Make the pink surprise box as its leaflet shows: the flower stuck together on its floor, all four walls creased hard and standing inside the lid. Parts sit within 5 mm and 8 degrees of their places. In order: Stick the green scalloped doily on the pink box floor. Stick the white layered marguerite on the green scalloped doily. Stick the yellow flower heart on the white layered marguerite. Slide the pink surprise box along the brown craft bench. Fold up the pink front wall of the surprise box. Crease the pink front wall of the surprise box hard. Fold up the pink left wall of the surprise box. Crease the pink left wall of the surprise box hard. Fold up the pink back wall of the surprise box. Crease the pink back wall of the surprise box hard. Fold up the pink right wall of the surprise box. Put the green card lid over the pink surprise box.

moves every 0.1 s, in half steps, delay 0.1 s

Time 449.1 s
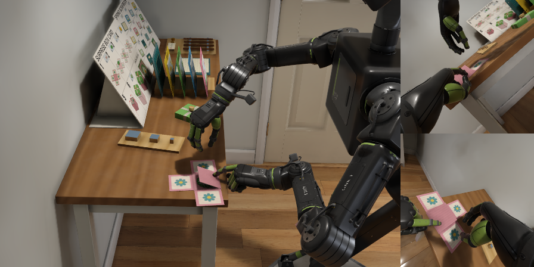C531 R505685542498600498414497449023t515528625i524566626m506565625r490540566l479539560e549651627 L523711520447584515581555477000t533422595i529390621m505460564r490462558l478463555e569673431

R508496497500508500500
R506494498500508500500
R506496498500508500500
R508496497501508502500
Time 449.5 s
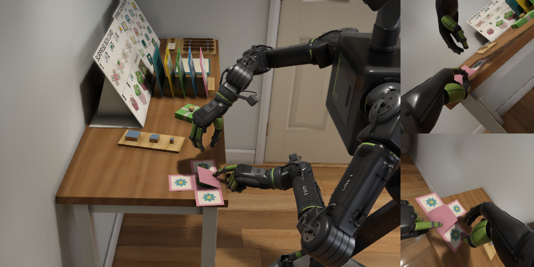C531 R506684541498600498412497453023t515528625i524566626m506565625r490540566l479539560e549651626 L523711520447584515581555477000t533422595i529390621m505460564r490462558l478463555e569673431

R508496497501508502500
R506496495500508500500
R508496497500508500500
R508496497500508500500 Li499510503
